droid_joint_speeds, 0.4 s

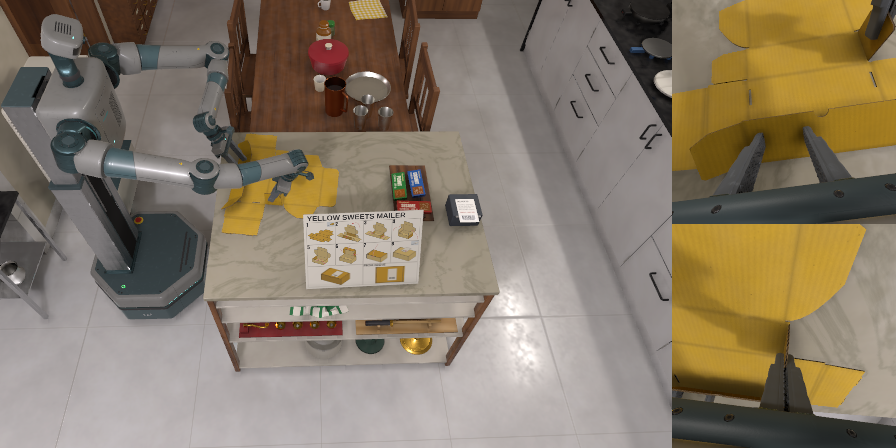R joints 79 10 -90 36 -80 101 -146, 696 -145 47, -42 5 -90, -11 -99 0, 2. L joints 78 25 -102 122 44 -84 96, 560 49 37, 45 -5 -89, -11 -99 0, 59. Torso joints 746. Base. Camera 858 -1394 1637, 5 57 -82, 100 -4 3

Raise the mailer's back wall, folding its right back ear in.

[0.02, 0.25, 0.01, 0.60, -0.07, -0.21, 0.34, 1.00, 0.00, 0.00, 0.00, 0.00, 0.00, 0.00, 0.00, 0.54, 0.000, 0.000, 0.000, 0.000]
